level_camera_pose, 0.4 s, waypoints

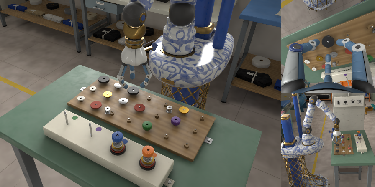R -13 551 775, -1 100 1, 15 1 -99, 53, tips 0 -35 147, 30 17 147, -30 18 147. Base. Camera 1498, 1 62 79, 100 -2 0
R497638444499600501515501401053t500500500i500500500m500500500 B500500500

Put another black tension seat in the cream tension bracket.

R497643444499600501514501401053t500501500i499500500m501499500
